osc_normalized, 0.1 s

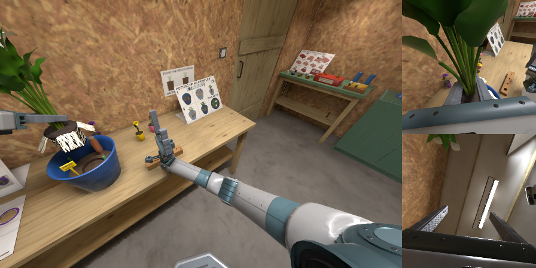R 582 49 368, 1 0 100, -96 -28 1, 128. L 673 414 383, 76 -36 -54, -43 -90 -1, 34. Base. Camera 137 -16 676, 73 -17 -67, -23 -97 0

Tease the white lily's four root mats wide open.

[0.000, 0.000, 0.000, 0.000, 0.000, 0.000, -1.00, 0.005, -0.002, -0.074, 0.000, 0.000, 0.028, 1.00, 0.000, 0.000, 0.000]
